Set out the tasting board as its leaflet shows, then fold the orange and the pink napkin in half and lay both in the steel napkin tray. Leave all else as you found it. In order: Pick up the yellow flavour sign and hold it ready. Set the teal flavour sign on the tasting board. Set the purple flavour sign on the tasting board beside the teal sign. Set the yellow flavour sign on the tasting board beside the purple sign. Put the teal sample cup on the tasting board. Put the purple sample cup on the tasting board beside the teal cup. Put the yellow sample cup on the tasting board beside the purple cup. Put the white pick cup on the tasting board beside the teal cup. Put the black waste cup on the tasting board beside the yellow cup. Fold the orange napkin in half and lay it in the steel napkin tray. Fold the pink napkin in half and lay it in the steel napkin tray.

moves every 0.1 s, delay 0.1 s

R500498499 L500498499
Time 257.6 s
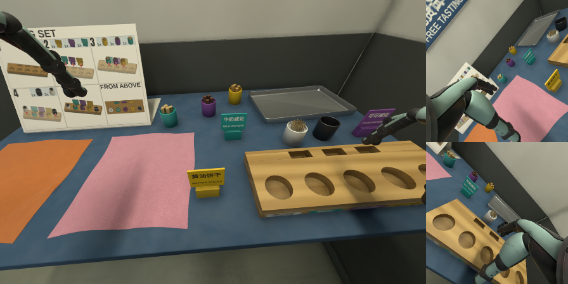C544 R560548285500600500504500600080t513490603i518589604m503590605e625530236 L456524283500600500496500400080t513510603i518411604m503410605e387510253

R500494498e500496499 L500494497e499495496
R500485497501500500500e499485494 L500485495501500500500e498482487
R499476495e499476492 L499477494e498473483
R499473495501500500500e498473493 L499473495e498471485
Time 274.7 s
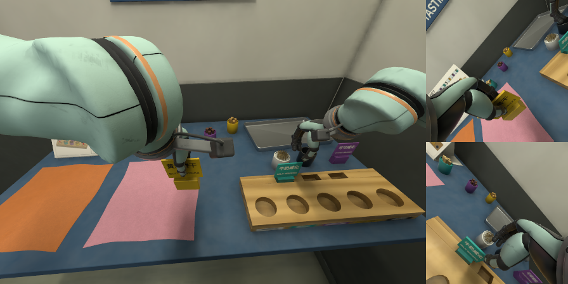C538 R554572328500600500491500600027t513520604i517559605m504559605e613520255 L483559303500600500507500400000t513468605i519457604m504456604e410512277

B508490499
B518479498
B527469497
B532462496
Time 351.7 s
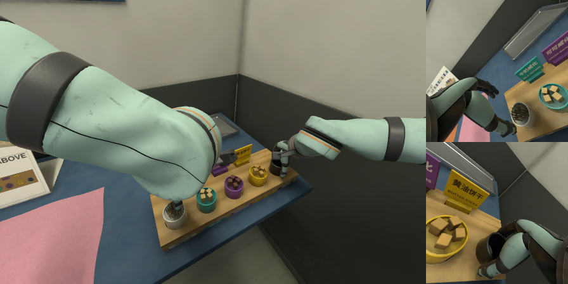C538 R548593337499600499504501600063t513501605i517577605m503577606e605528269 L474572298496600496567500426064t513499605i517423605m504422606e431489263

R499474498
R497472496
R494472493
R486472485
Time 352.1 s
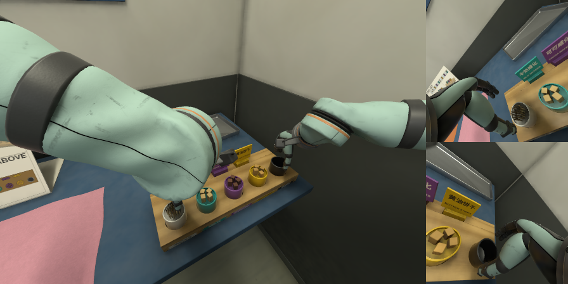C538 R547581336499600499504501600063t513501605i517577605m503577606e605523267 L474572298496600496567500426064t513499605i517423605m504422606e431489263

R480474479501500499500
R481479480
R486485485
R493493492
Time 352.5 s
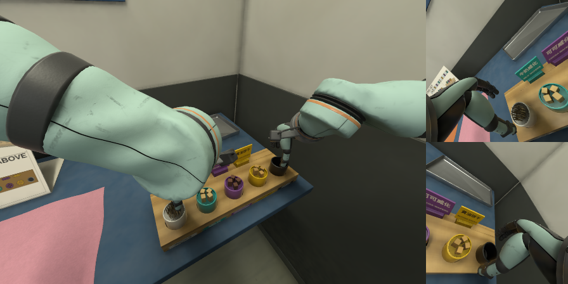C538 R540573328500600501504499600063t513501605i517577605m503577606e603518265 L474572299496600496567500426064t513499605i517423605m504422606e431489263

hold
hold
hold
B500501500
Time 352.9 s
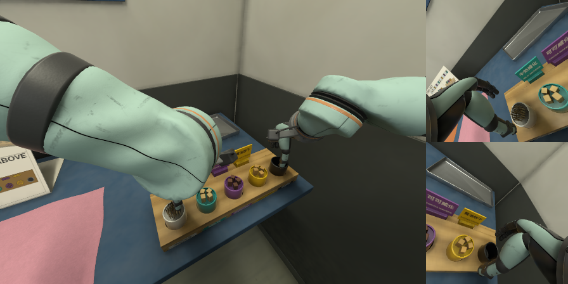C538 R539573328500600500504500600063t513501605i517577605m503577606e602518265 L474572299496600496567500426064t513499605i517423605m504422606e431489263

B498506504
R499498499 B495514510
B491522516
B488530522
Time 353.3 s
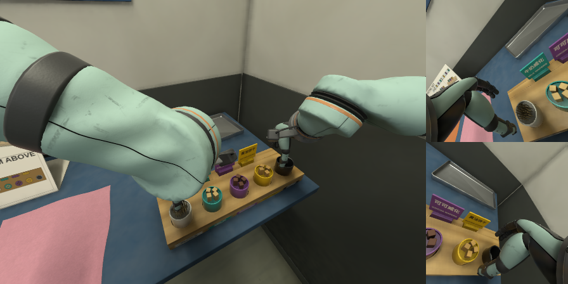C538 R539573328499600500504500600063t513501605i517577605m503577606e600517265 L473572298495600496567500426064t513499605i517423605m504422606e429489262

B485538528
B483544533
B480550537
B478554540
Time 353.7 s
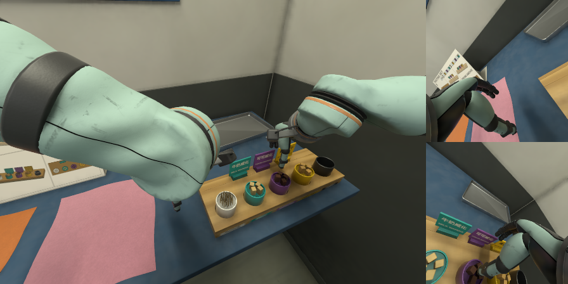C538 R539573328500600500504500600063t513501605i517577605m503577606e606517264 L474572298495600496567500426064t513499605i517423605m504422606e435489264

B476558543
B475561545
B475562546
R499498499 B474562547
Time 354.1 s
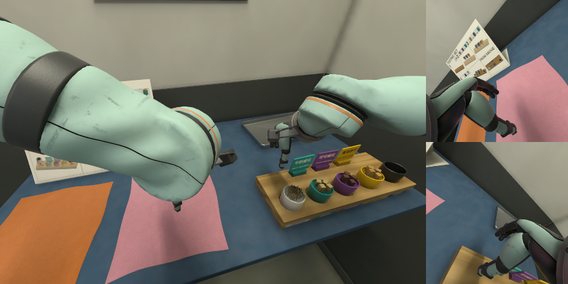C538 R539572328500600500504500600063t513501605i517577605m503577606e603517265 L474572298496600496567500426064t513499605i517423605m504422606e431489263

B474562546
B476559544
B478555542
B479552539
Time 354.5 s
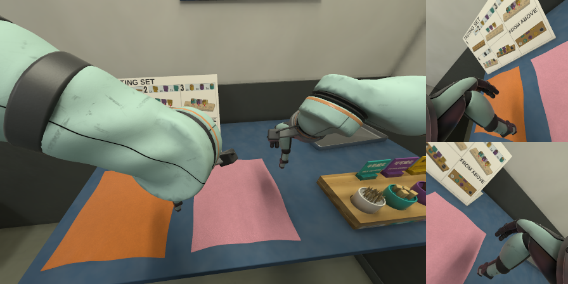C538 R540572328500600500504500600063t513501605i517577605m503577606e603518265 L474573298496600496567500426064t513499605i517423605m504422606e432489263

B481547534
B484540529
B487533524
B490525519
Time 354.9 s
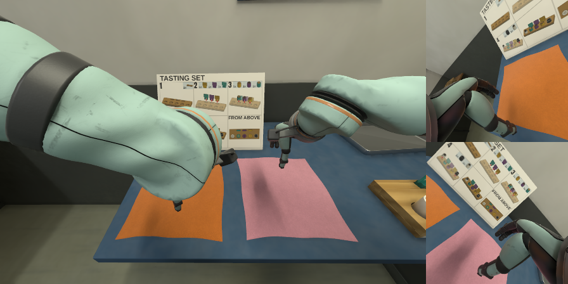C537 R540572328500600500504500600063t513501605i517577605m503577606e605518265 L474573299496600496567500426064t513499605i517423605m504422606e434489264

B494517513
B497509506
hold
hold
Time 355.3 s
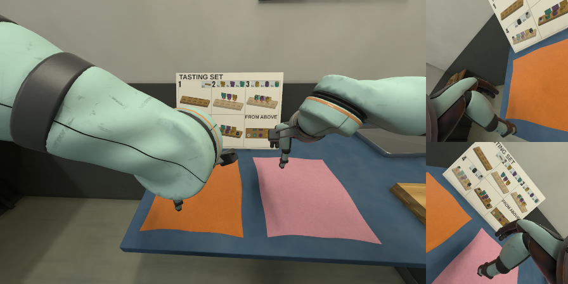C538 R540572328500600500504500600063t513501605i517577605m503577606e603518265 L474573299496600496567500426064t513499605i517423605m504422606e432490263

hold
hold
hold
hold
